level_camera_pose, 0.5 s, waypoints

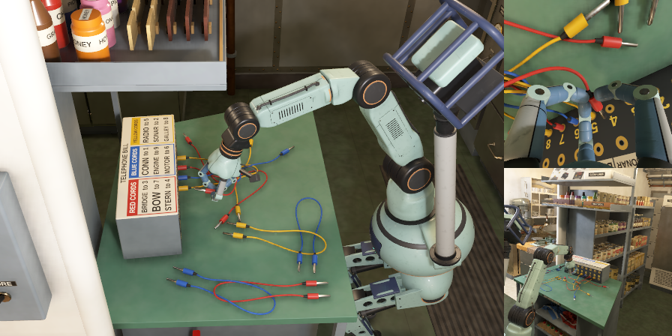R -89 1058 1124, -31 95 -3, -77 -27 -58, 6, tips 0 -7 130, 13 10 131, -9 0 130. Base. Camera 1112, 1 65 76, 100 -2 0
R478765531469595497423473442006t500500500i500500500m500500500 B500500500

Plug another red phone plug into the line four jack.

R470772531469595497423473442000t500510493i484487488m515497489
